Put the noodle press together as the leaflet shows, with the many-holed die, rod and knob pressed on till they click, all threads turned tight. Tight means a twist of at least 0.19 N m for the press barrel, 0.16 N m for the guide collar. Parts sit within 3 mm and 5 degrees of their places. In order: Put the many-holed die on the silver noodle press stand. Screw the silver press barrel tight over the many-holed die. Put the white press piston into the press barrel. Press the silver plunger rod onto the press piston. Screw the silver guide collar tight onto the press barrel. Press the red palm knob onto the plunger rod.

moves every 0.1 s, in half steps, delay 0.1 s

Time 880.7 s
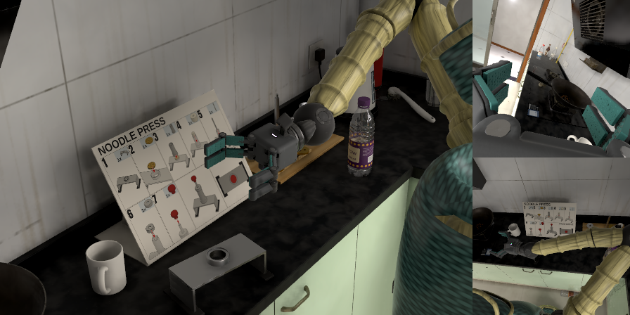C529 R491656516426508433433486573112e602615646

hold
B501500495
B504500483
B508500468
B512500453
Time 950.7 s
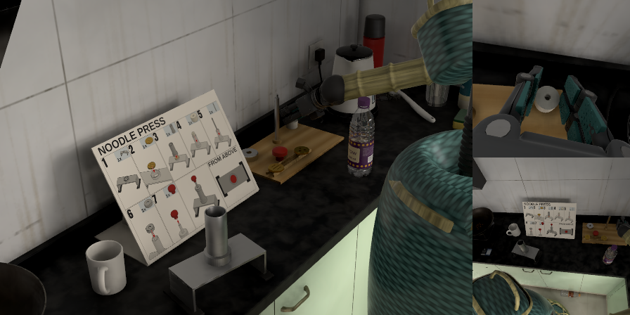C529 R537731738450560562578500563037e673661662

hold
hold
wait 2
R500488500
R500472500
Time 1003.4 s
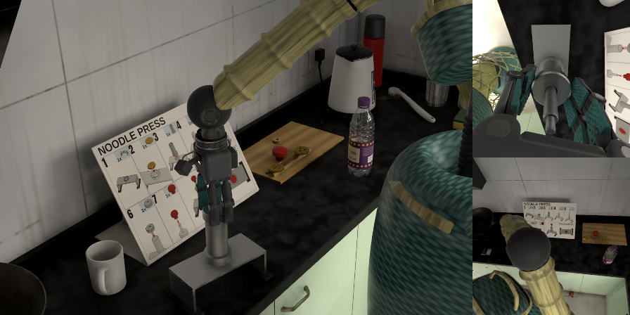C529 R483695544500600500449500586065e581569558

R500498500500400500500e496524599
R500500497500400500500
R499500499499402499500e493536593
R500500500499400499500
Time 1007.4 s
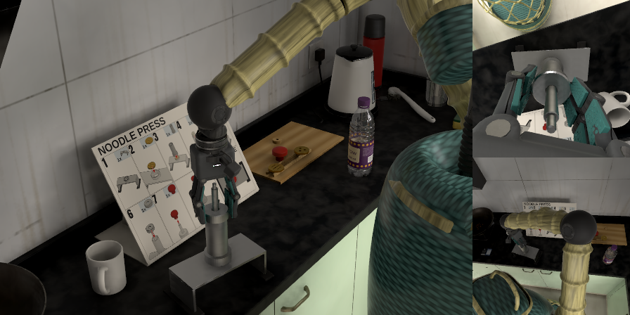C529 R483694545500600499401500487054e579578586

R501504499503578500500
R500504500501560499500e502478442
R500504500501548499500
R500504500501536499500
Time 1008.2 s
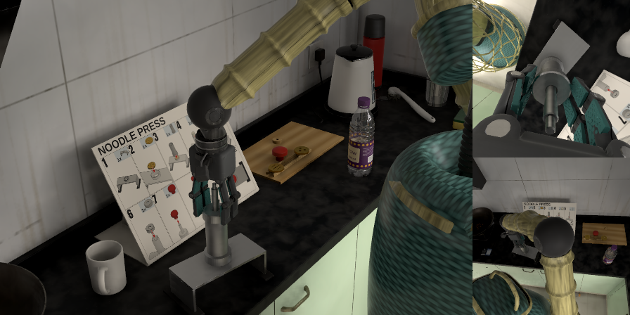C529 R483694544500600500415500553054e580572570

hold
R500500500500500500500
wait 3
R500500500500500500510
hold
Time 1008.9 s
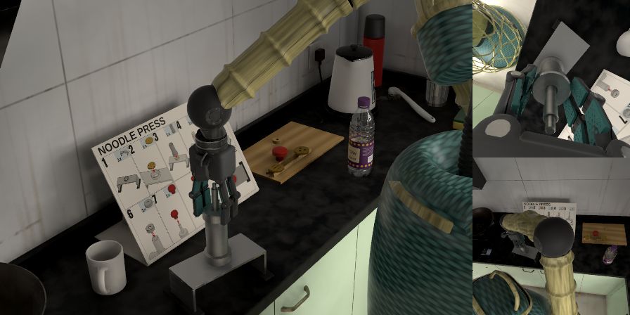C529 R483694544500600500415500553055e581572570

hold
hold
R500496500
R500486500500502500500
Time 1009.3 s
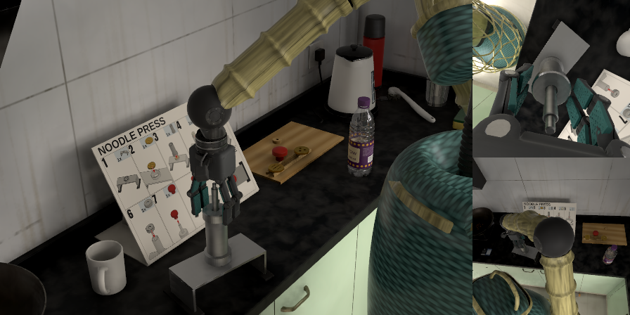C529 R483694545500600500415500553064e581571570

R500466500
R500440500e528486500
R500420500e535484502
R500412500e538484499
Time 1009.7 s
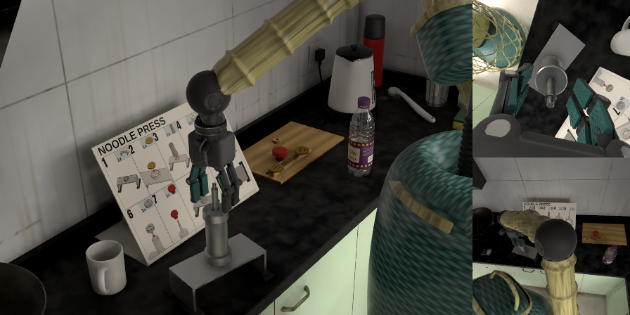C529 R483682545500600500416500554064e587569570

R501420507500506503500e540484501
R508442528501514507500e548482503
R516464554500522511500
R524486580498528516500
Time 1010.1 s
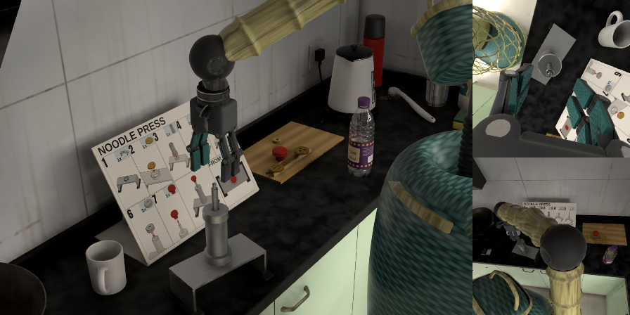C529 R485668551495600500422496562064e597565571

R530502594498532518500e566484516
R531510595500534520500e562486515
R530516594501534518500e555488508
R530520594501534518500e548492503
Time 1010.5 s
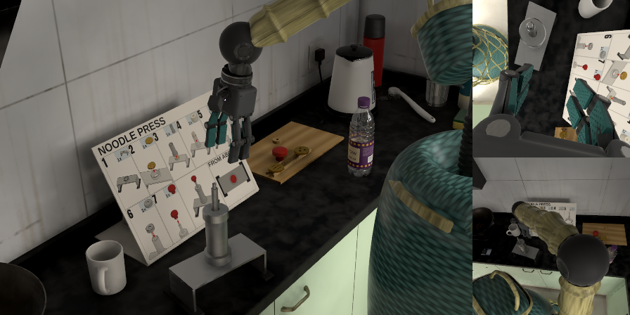C529 R491670572481598502441487579064e610562574

R530524594501534518500
R528526595501534518500
R528528592501532518497
R528530592501532518500e521496499
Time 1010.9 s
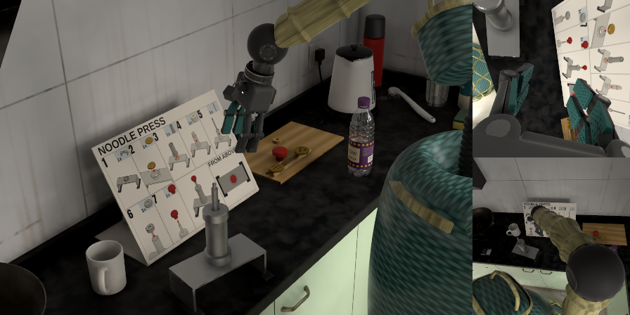C529 R497676593468595508465481592063e618561574

R530530591501534518500
R530534594501534518500
R528534589501532518500e481494466
R528536589501534518500e467494457
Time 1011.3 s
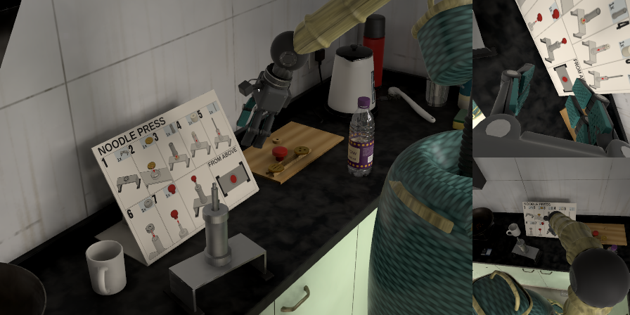C529 R504683613459590516492478597061e619560572

R528534592501534518500e462498470
R527536591501534518500e462504490
R528538592501534518500e465508507
R528540589501534518500e467512521
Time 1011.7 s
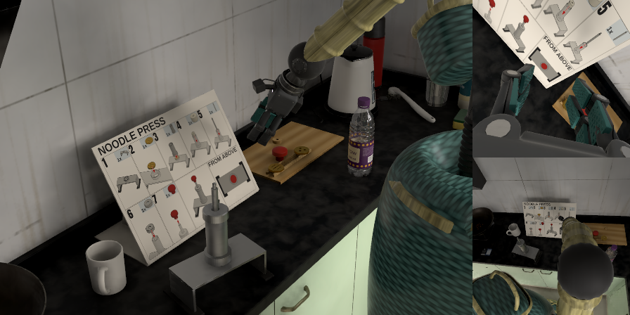C529 R510691633452583527520480596061e612561571

R528540589501534518500
R528542589501534518500
R528544589501534518500
R527546588501534518500e486530569
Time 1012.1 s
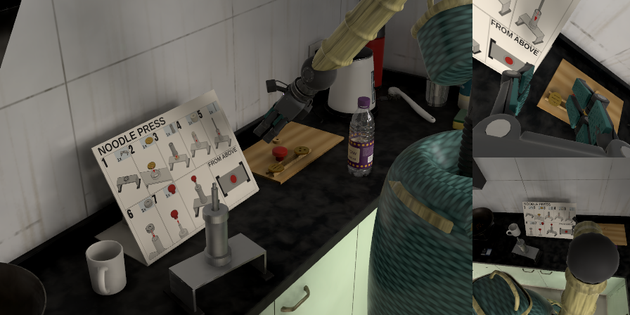C529 R516700653449576540546486588061e608565583

R527548585501534518500e493534579
R527550585500534517500e496538582
R526552581500532517500e507546591
R523552575501532516500e513550591
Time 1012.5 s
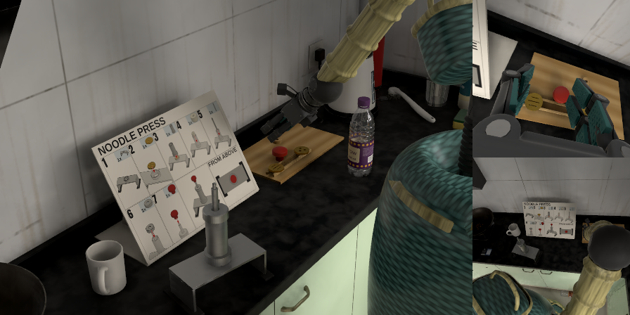C529 R522711672451570552568494573061e609574602

R520546561503526514500e507544574
R512532538501518510500e502532548
R505518520501512507500e500520528
R500508508e497510511
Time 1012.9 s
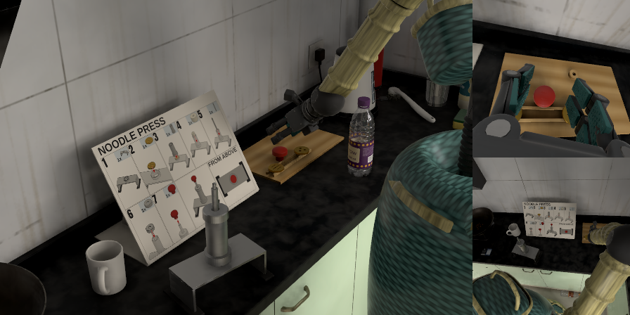C529 R526719682453566559579500562061e611581613

Re497502503
hold
hold
hold
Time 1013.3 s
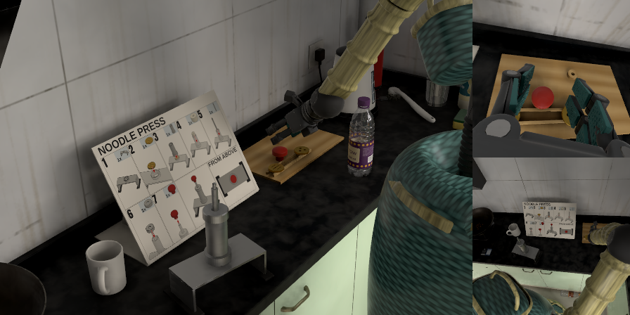C529 R526719682454565560579500561061e610582614

R494504503
R490510507
R487526507
R489540506
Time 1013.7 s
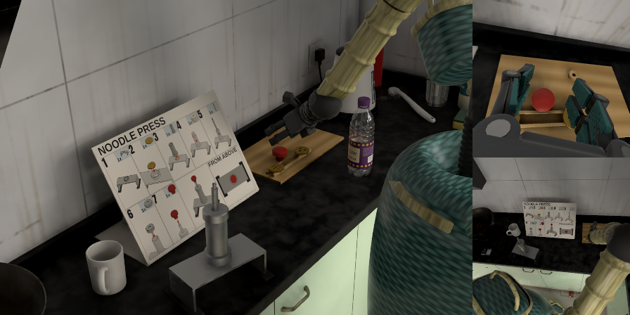C529 R524722683454565560579500561061e608584616

R493544504
R497538503
R500528500
R501518499
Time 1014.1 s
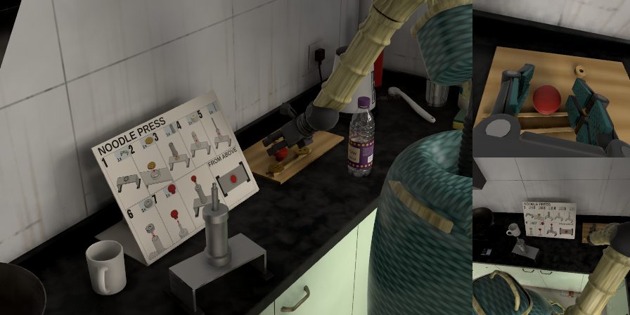C529 R523731684454566560579500561061e607590623

R501508499
hold
hold
R499500499499500499460
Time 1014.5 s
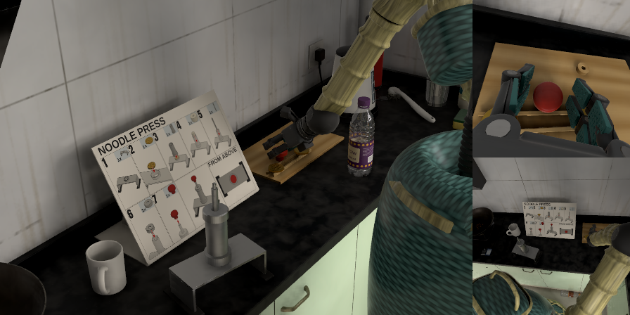C529 R523732684454565560579500561061e607591624

R499500499499500499460
R500498500500500500460
R500498500500500500460
R500500500500500500490
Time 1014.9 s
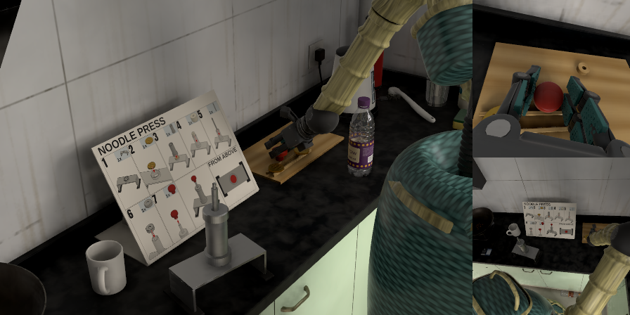C529 R523732684454566559579500561044e606591624

R499500499500500500490
R500498500500500500490
R500498500
hold
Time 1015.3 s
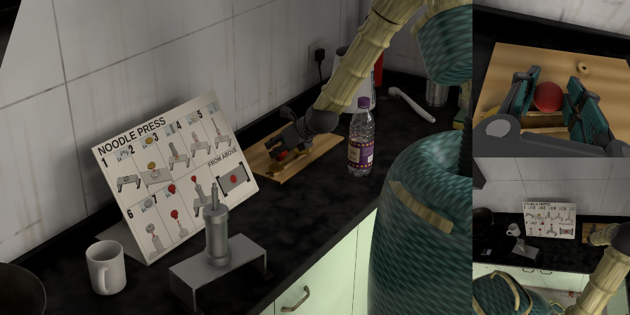C529 R523732684454566559579500562044e606591624

hold
hold
R500488500e497490489
R500472500e500478477
R500448497e510464462
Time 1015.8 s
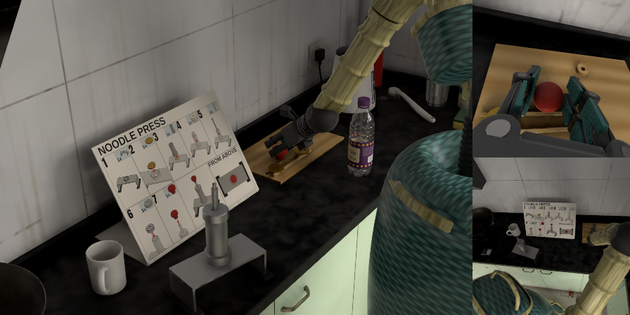C529 R523729684454566559579500562044e606588621

R499430493500498500500e515454449
R490420473500492500500e521448438
R481422449500486500500e524448435
R476428429501484499500
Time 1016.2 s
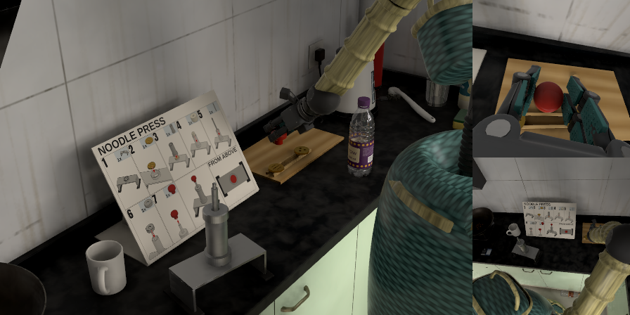C529 R521713678450566556575500566044e611578609

R470436418500482500500
R469442410500482500500
R469448410500482500500
R467452406500482500500
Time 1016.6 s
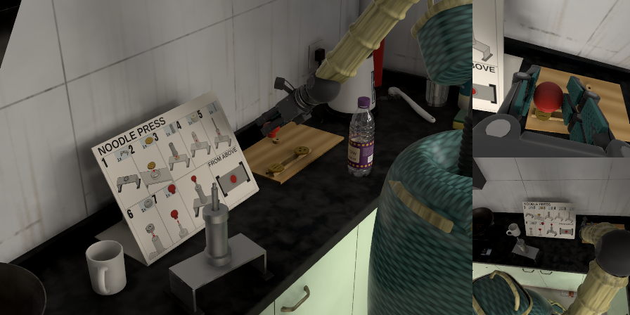C529 R515700659444566550566499575044e615569595

R466454405499482501500e511470437
R466456402497482500500e512474438
R466456402499482499500e520478452
R466458402500482500500e520480455
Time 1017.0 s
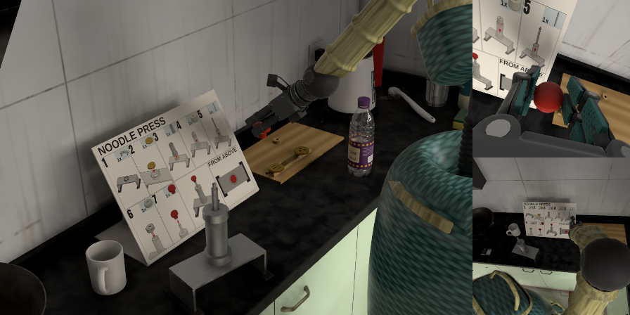C529 R507690638438566542555499583044e618563581

R465460403499482501500e515482452
R465464401499482501500
R466464402500482500500
R470468412500484500500
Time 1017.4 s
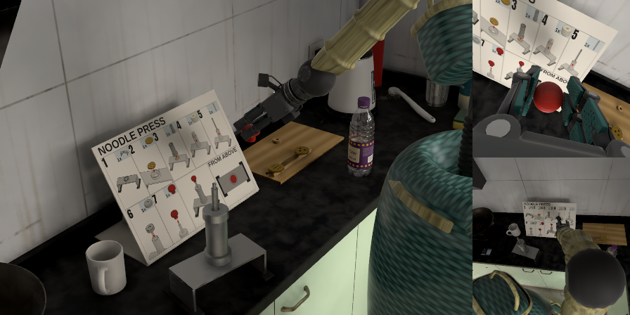C529 R500681616433566534544499590044e620559568

R471472422499486501500e514494480
R471474425499486501500e525500509
R471474419499484499500e527502519
R469470408499482499500e520502517
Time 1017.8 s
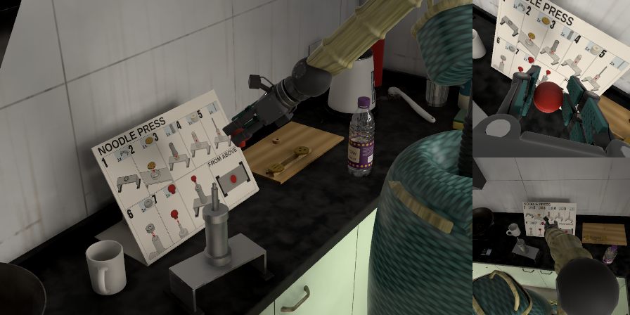C529 R494675598430566526534499594044e623558565

R465468401499482501500e511500511
R465470398499482501500e506500506
R466474399500482500500e499502504
R465474398500482500500e493504515
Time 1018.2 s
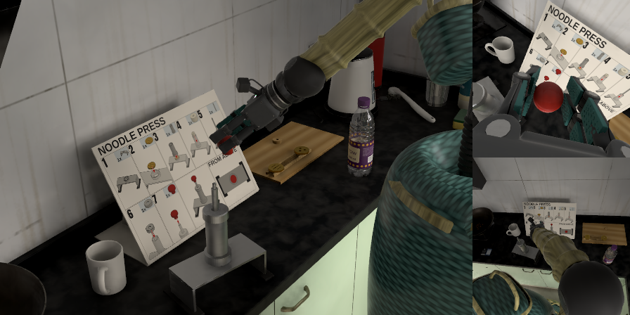C529 R487669576427566517522499598044e624557565

R463476396499482501500e488514551
R463480399497482500500e479526585
R467486409497482500500e467536604
R473488420499484501500e459540604
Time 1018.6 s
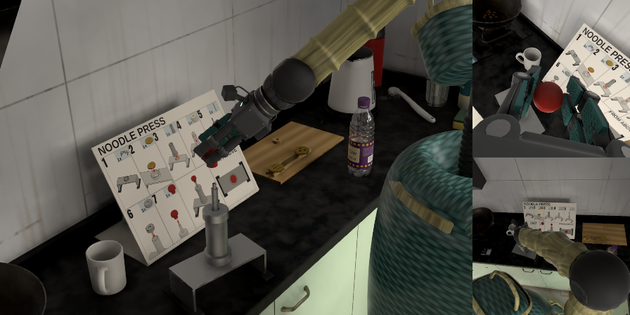C529 R479664554426566507509499600044e619562579

R480494442499490501500e462538584
R486498466499494501500e471530559
R495500486e485518534
R497500497500498500500
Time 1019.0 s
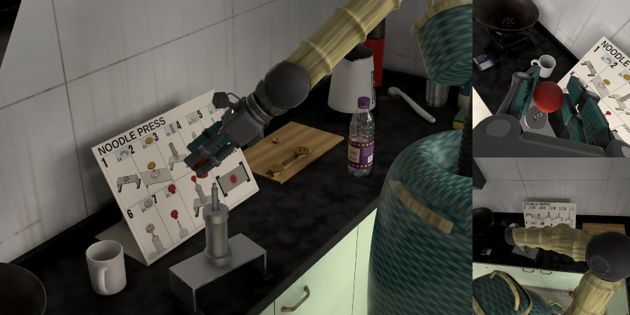C529 R476663545425566503504500600044e613568592

hold
hold
R500500500
hold
R504500499e503504506
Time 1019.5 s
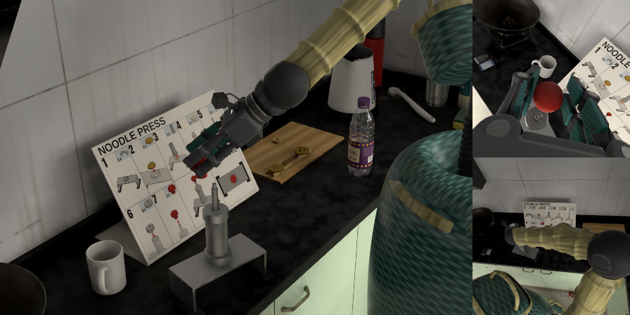C529 R476663545425566503504500600044e613568592

R510502499e504508518
R518504499e504516535
R527508499e509516535
R525514498e510508519
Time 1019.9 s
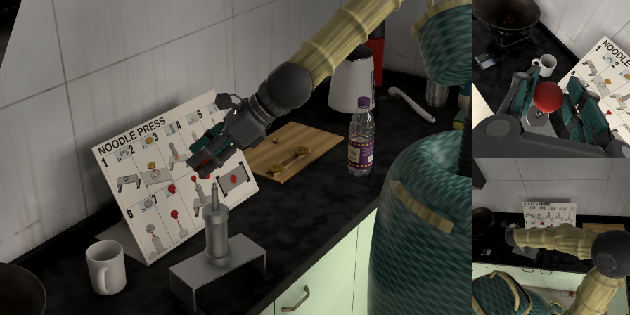C529 R479664545425566503504500600044e614571598

R516516496
R507516496
R503516500
R501512501
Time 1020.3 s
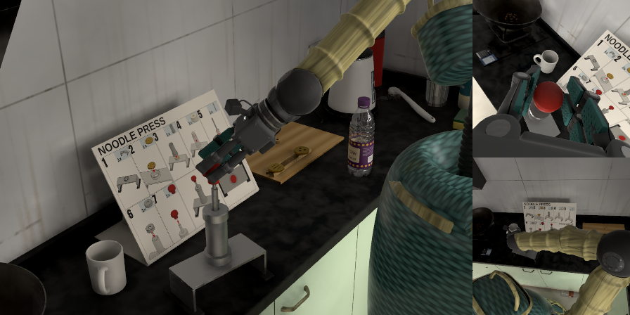C529 R482668544425566503504500600044e614571599

R500510500
R499506499
hold
hold
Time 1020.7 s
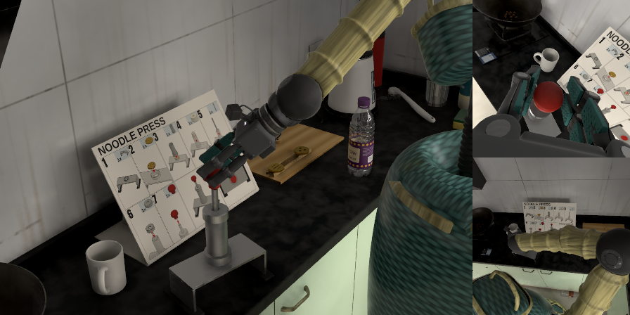C529 R482670544425566503504500600044e613572599

R501502499
R500508500
R499512499
R499514499
R499520499500500500500
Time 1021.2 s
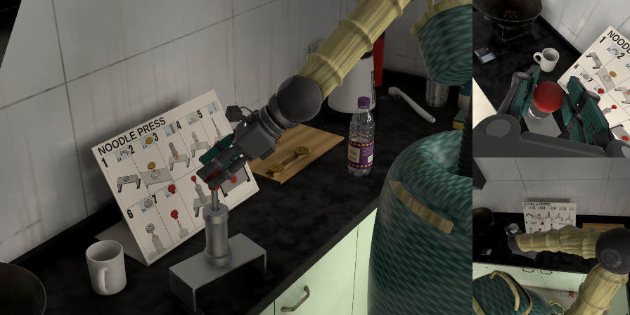C529 R482670544425566503504500600044e612572600

R497524500
R497526500
R499528501
R497526500
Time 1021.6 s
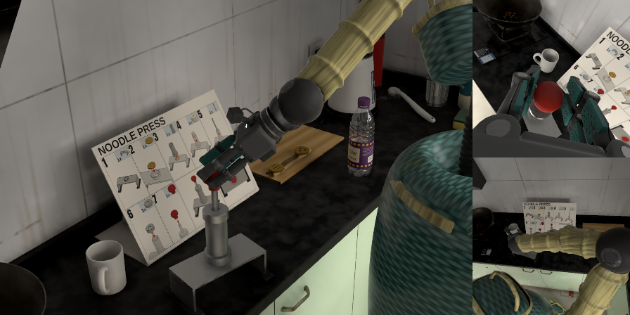C529 R483671544424564503504499600044e612572600

R497522500
R497514500
R497508500
R499504501
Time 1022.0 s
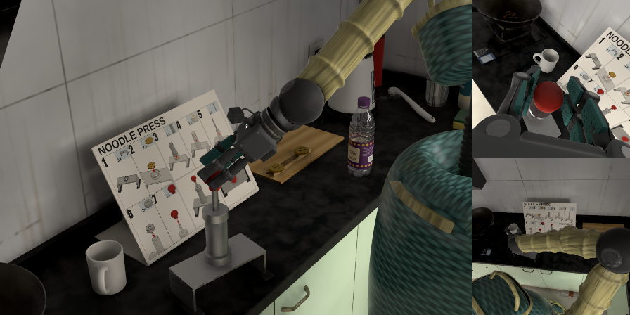C529 R482671544424565503504499600044e612572600

R500502500
hold
hold
R499502499499500499512
hold
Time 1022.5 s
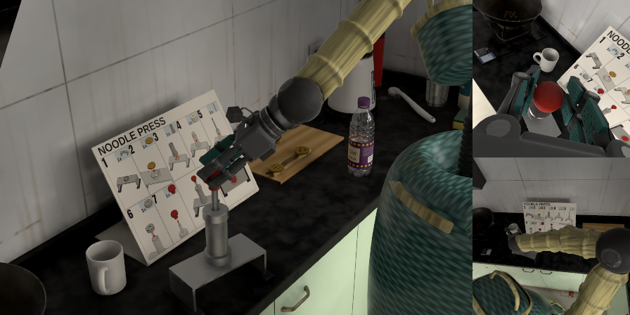C529 R482671544424565503504500600044e612572600

hold
R500500500500500500500
R503496500500500500504
R508490500
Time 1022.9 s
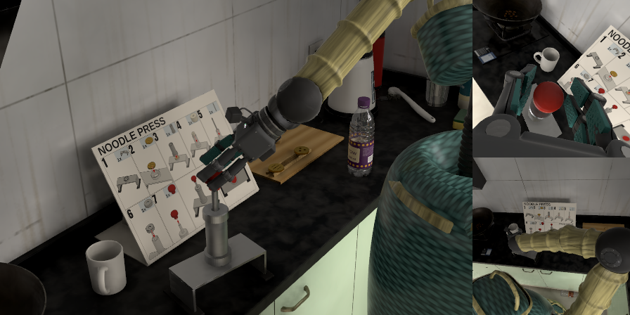C529 R482671544425566503504500600059e612572600

R518478499500500500511
R531466498
R544456496500500500510e556500518
R555452497e559520549
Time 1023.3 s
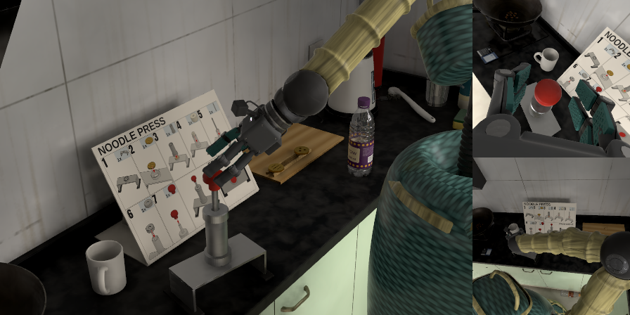C529 R488665544425566503504500600074e622571601

R558454499e560524553
R552462499e558516530
R538470496e548506512
R526480495e531502506
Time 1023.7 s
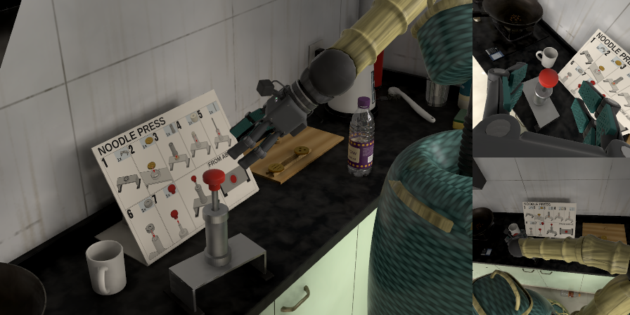C529 R500655544425566503504500600080e634574608

R513490499
hold
hold
hold
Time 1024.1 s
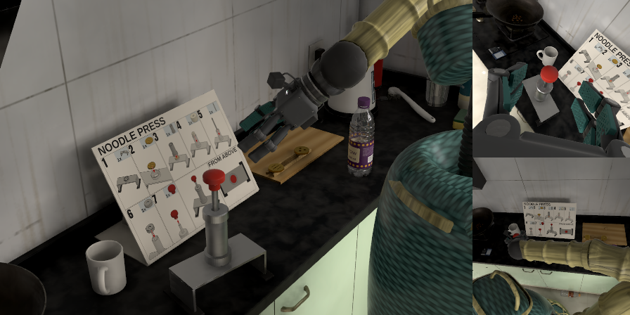C529 R502653543425566503504500600080e636574609

hold
hold
R500500500
hold
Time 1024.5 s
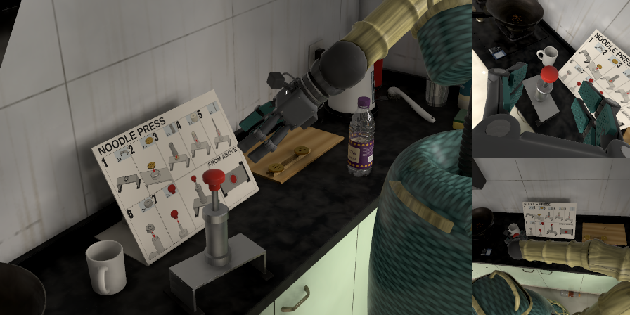C529 R502653543425566503504500600080e636574609

hold
hold
hold
hold
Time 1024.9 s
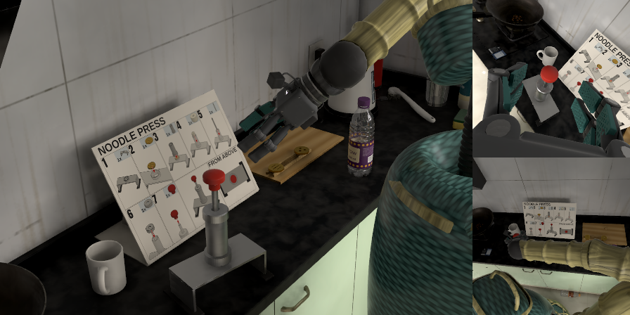C529 R502653544425566503504500600080e636574609

done
